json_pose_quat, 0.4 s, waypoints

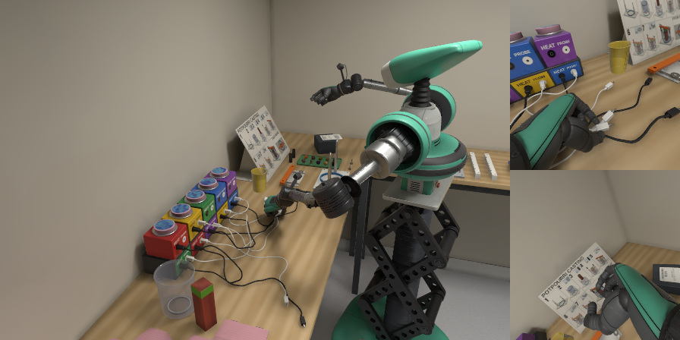R 550 -243 362, 51 72 -47, 76 -63 -16, 16, tips 17 25 107, 17 69 108, 7 44 74, -10 40 66, -21 39 60. L 461 214 15, 3 -47 -88, -100 -6 0, 5, tips 16 -32 125, 15 -60 126, 6 -44 74, -10 -40 66, -22 -40 60. Base. Camera -290 1421 895, 53 -73 -43, -82 -57 -4
{"right": {"position": [0.550, -0.243, 0.362], "rotation": [0.280, -0.794, -0.323, -0.432], "gripper": 0.016, "thumb": [0.017, 0.025, 0.107], "index": [0.017, 0.069, 0.108], "middle": [0.007, 0.044, 0.074], "ring": [-0.010, 0.040, 0.066], "little": [-0.021, 0.039, 0.060]}, "left": {"position": [0.461, 0.214, 0.015], "rotation": [0.167, 0.707, -0.664, 0.176], "gripper": 0.005, "thumb": [0.016, -0.032, 0.125], "index": [0.015, -0.060, 0.126], "middle": [0.006, -0.044, 0.074], "ring": [-0.010, -0.040, 0.066], "little": [-0.022, -0.040, 0.060]}, "base": [0.000, 0.000, 0.000]}

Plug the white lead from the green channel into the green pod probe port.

{"right": {"position": [0.552, -0.242, 0.361]}, "left": {"position": [0.460, 0.214, 0.010], "rotation": [0.168, 0.708, -0.664, 0.174], "gripper": 0.000, "thumb": [0.015, -0.035, 0.124], "index": [0.017, -0.049, 0.125], "middle": [0.006, -0.044, 0.075], "little": [-0.021, -0.040, 0.060]}}
